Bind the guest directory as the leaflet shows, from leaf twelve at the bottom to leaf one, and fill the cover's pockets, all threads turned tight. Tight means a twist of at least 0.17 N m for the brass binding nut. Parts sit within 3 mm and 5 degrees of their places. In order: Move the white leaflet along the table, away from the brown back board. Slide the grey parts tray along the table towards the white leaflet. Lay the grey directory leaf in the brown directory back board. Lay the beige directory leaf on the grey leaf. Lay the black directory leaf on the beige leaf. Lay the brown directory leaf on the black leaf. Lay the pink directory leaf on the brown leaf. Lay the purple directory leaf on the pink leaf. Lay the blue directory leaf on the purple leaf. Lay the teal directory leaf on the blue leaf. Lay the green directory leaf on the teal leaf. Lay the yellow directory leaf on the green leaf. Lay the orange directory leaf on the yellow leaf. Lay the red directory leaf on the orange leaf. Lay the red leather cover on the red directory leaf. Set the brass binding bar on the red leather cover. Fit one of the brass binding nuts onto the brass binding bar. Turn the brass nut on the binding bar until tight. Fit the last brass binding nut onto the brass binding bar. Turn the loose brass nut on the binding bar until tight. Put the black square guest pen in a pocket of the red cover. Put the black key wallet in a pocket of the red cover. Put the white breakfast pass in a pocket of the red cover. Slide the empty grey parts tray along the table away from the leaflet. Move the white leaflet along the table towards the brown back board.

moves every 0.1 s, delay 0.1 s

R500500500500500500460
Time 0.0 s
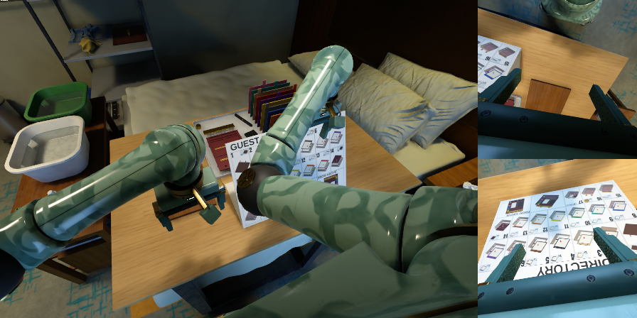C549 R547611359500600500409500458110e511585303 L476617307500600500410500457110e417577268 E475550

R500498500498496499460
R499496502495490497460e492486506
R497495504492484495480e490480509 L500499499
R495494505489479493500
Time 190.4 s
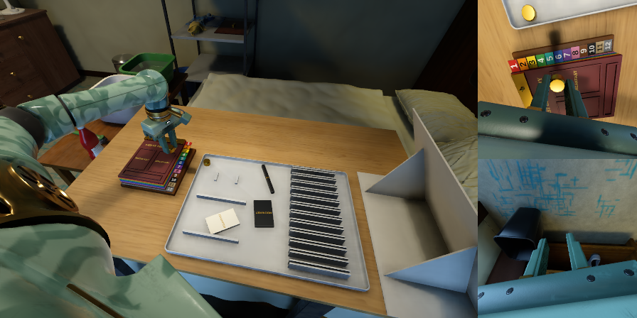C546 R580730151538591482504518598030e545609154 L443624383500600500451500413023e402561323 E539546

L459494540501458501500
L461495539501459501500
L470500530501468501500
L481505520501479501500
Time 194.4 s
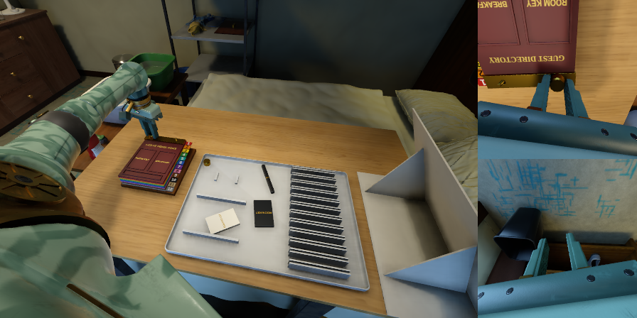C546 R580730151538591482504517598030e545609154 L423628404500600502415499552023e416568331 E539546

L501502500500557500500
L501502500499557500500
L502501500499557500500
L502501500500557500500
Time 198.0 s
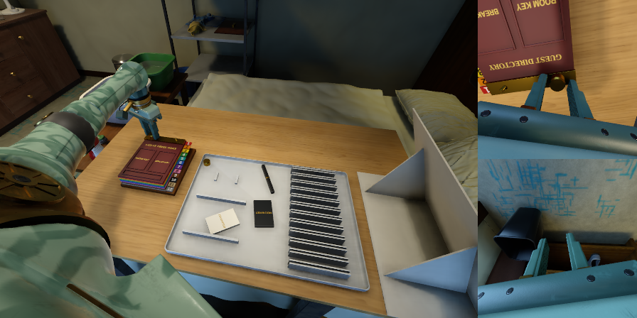C546 R580730151538591482504518598030e545609153 L423629403500600501406500535033e417568331 E539546

L500500500501440500500
L500499500500440499500
L500499500500441499500
L500500499500441500500
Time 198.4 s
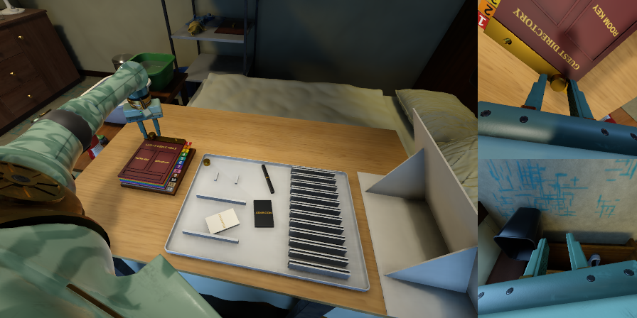C546 R580730151538591482504518598030e545609153 L423628403500600501409500459033e417567331 E539546

L500500499501440500500
L500499500501440500500
L500499500500440499500
L500500500500440499500
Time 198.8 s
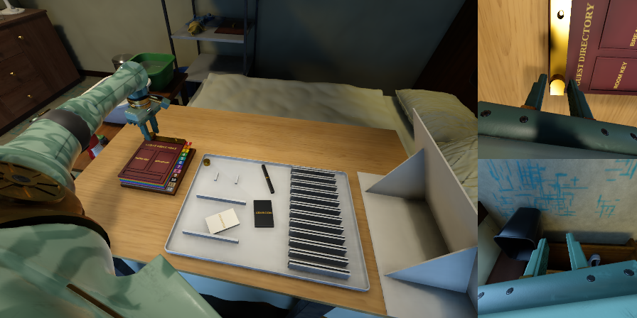C546 R580730151538591482504518598030e545609153 L423628403500600501485501401033e417567331 E539546

L500500500500442500500
L500499500501454500500
L500499500501468500466
L500500499500483500500
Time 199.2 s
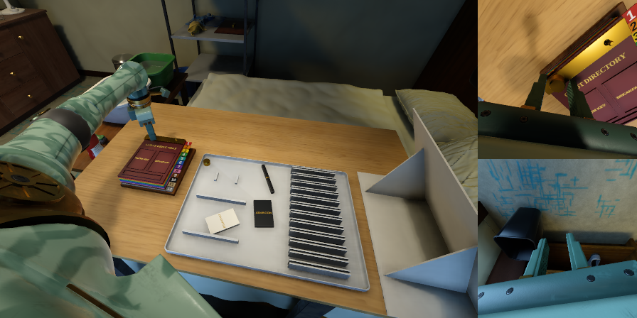C546 R580730151538591482504518598030e545609153 L423628404500600501551501414024e416567331 E539546

hold
hold
L500500500500503500500
L500500500500516500500
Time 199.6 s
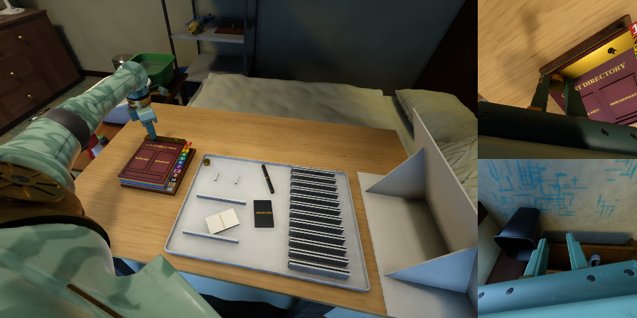C546 R580730151538591482504518598030e545609153 L423628403500600501555501416023e416567331 E539546

L500500500500531500500
L500500500500545500500
L500500500500553500500
L500500500500557500500
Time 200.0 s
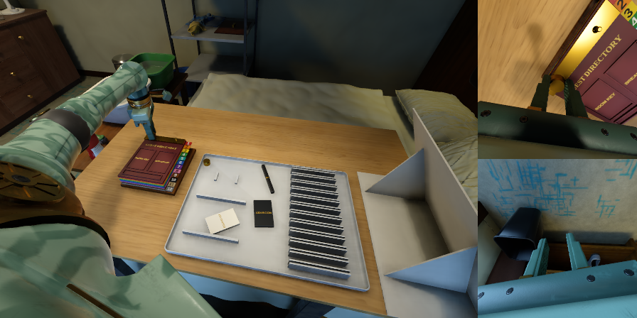C546 R580730151538591482504518598030e545609153 L423628403500600501507501400023e416567331 E539546

L499500500499558501500
L500500500499558501500
L500500500500558500500
L500500501500558500500
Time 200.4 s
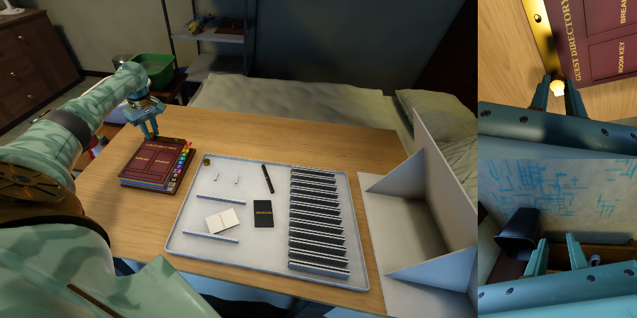C546 R580730151538591482504518598030e545609153 L423628403500600501422501437023e416568331 E539546

L500500501500558500500
L500500501500559500500
L500500501500559501500
L500499501500558501500
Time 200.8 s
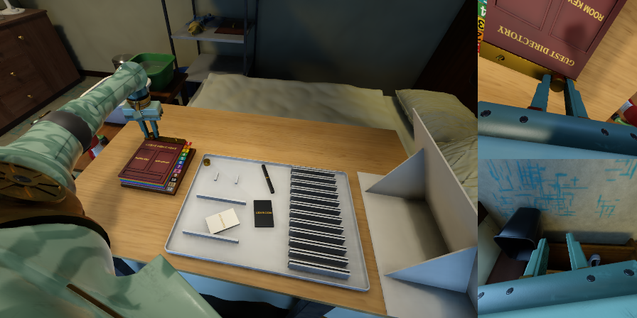C546 R580730151538591482504517598030e545609153 L423629403501600501400501508023e417568331 E539546

L500499501500558500500
L501499501500558500500
L501499501500558500500
L501499501500558500500
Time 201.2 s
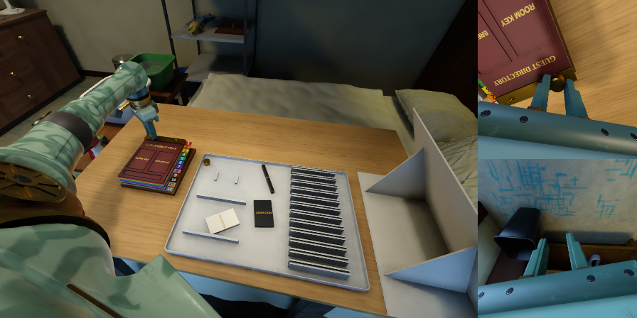C546 R580730151538591482504518598030e545609153 L423629403500600501441500581023e417568331 E539546

L501499500500558500500
L501499500500558500500
L501499500500559500500
L501499500500558500500
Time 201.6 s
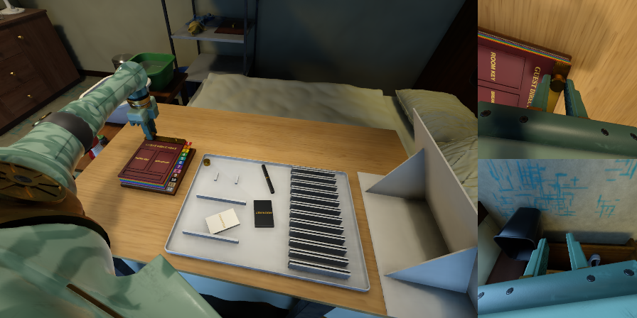C546 R580730151538591482504518598030e546609153 L423629403500600501523499597023e417569331 E539546

L501499500500558500500
L501499500500558500500
L501499500500558501500
L501499500500559501500
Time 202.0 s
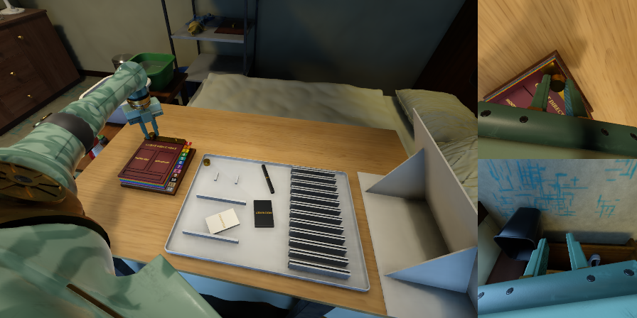C546 R580730151538591482504518598030e545609153 L423629403501600501588499547023e417569331 E539546

L501499499499557500500
L501499499499545500500
L500499499500531500511
L500499499500517500500
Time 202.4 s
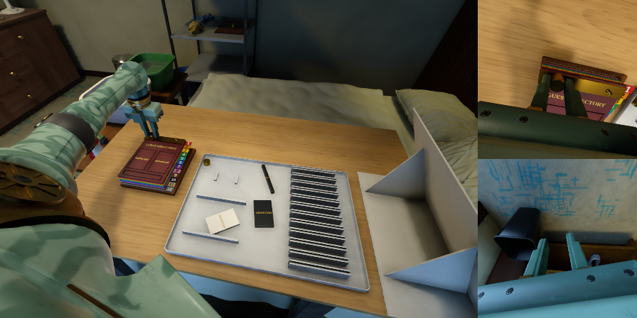C546 R580730151538591482504518598030e545609153 L423629403500600501596500471025e418569331 E539546

hold
hold
L500500500
hold
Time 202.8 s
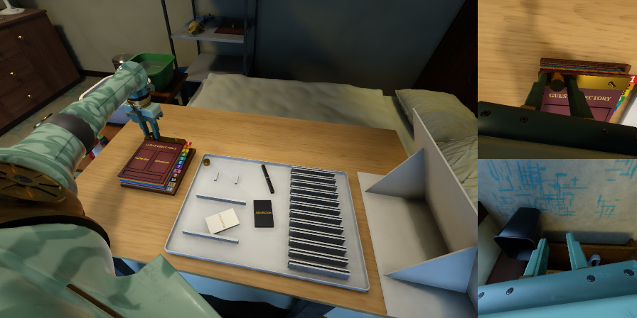C546 R580730151538591482504518598030e545609153 L423628403500600501594500466034e418569331 E539546

hold
L500500500500484500500
L499500500500467500500
L500500500500453500500
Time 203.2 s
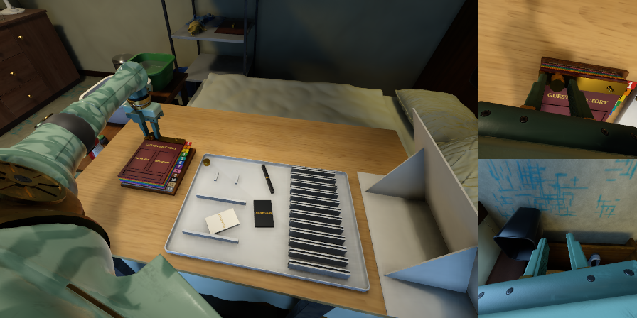C546 R580730151538591482504518598030e545609153 L423629403500600501598500481034e418569331 E539546

L500499500501445500500
L500499500501441500500
L500499500500440500500
L500500500500439500500
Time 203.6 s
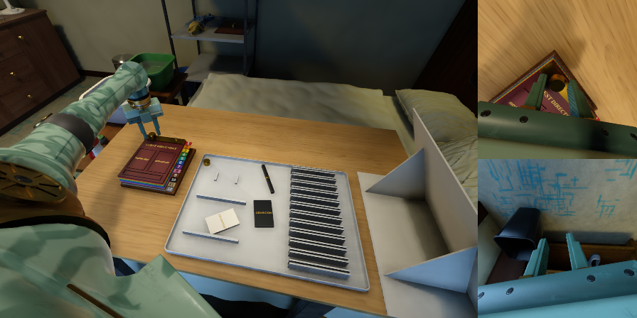C546 R580730151538591482504518598030e545609153 L423628404500600501581499558034e418569331 E539546

L500500500500440500500
L500500499500440500500
L500500499501440500500e497496500
L500500500501440500500
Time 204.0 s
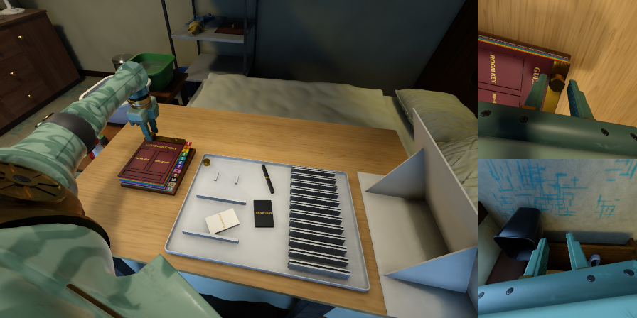C546 R580730151538591482504518598030e545609153 L423629403500600501506499600034e418569331 E539546

L499499500500440499500
L500499500500440499500
L500499500500440500500
L500499499500440500500
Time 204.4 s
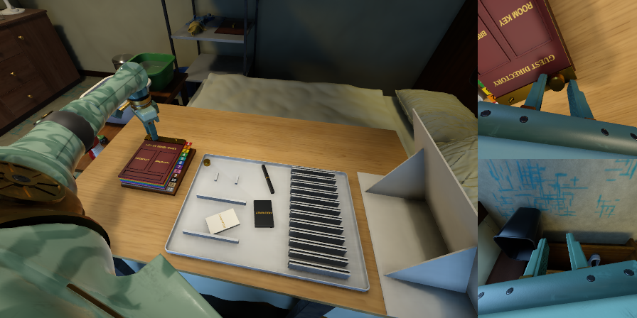C546 R580730151538591482504518598030e546609154 L423629404500600501419500559034e418568331 E539546

L500500499500440500500
L500500500501440500500
L500500500501440500500
L500499499500439499500
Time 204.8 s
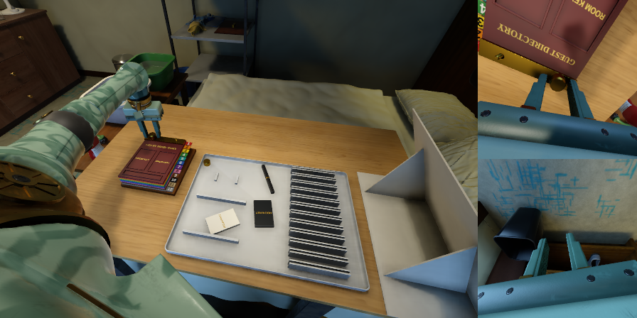C546 R580730151538591482504518598030e546609154 L423629404500600501401500485034e417568331 E539546

L500499500500439499500
L500499500500440500500
L500500500500440500500
L500500500501440500500
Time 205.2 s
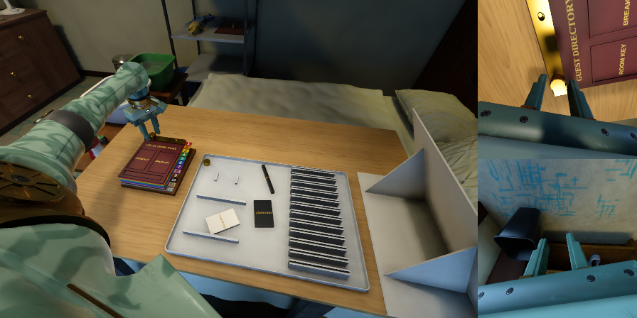C546 R580730151538591482504518598030e546609154 L423629404500600500450500414034e418568331 E539546

L500500500501442500500
L500499499501454500500
L500499499500468500466
L500499500500483500500
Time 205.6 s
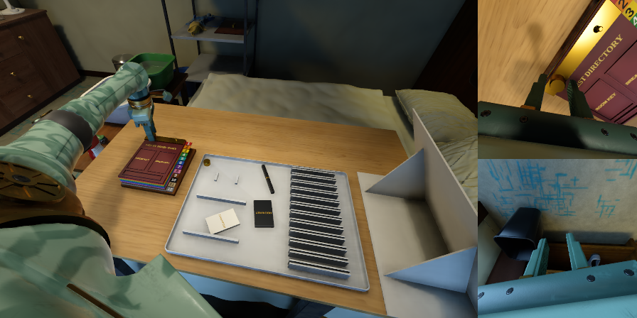C546 R580730151538591482504518598030e546609154 L423629404500600501522501402034e417568331 E539546

L500500500
hold
L500500500500503500500
L500500500500516500500
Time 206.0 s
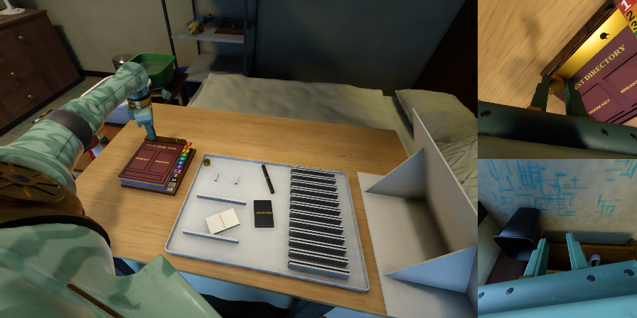C546 R580730151538591482504518598030e546609154 L423629404500600501531501405024e417568331 E539546

L500500500500532500500
L500500500500547500500
L500500500500555500500
L500500500500559500500
